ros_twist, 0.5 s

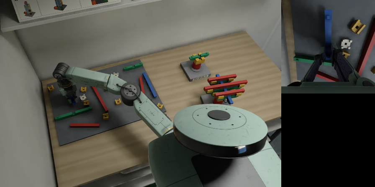R 785 411 64, 1 0 -100, 21 -98 1, 15. Base. Camera -95 323 1250, 54 -20 -81, -33 -94 1

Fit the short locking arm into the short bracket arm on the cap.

twist: {linear: {x: -0.004, y: -0.213, z: 0.076}, angular: {x: 0.01, y: 0.00, z: -0.05}}
gripper: {position: 0.000}
cmd_vel: {linear: {x: 0.000, y: 0.000}, angular: {z: 0.000}}
